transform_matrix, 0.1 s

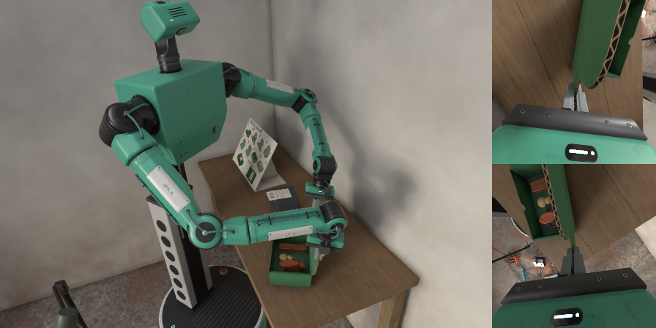R 604 4 191, -22 9 -97, 89 41 -17, 2. L 478 252 158, -8 -23 -97, -88 -43 17, 2. Base. Camera 910 -731 1016, -54 68 -50, 81 57 -9
right matrix: -0.387 0.895 -0.223 0.604 0.906 0.414 0.089 0.004 0.172 -0.167 -0.971 0.191; gripper: 0.002
left matrix: 0.461 -0.884 -0.078 0.478 -0.871 -0.434 -0.229 0.252 0.169 0.173 -0.970 0.158; gripper: 0.002
base: 0.000 0.000 0.000

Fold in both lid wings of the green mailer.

right matrix: -0.204 0.973 -0.108 0.588 0.965 0.219 0.147 -0.003 0.167 -0.075 -0.983 0.192; gripper: 0.000
left matrix: 0.626 -0.779 0.031 0.464 -0.764 -0.621 -0.176 0.243 0.156 0.086 -0.984 0.160; gripper: 0.000
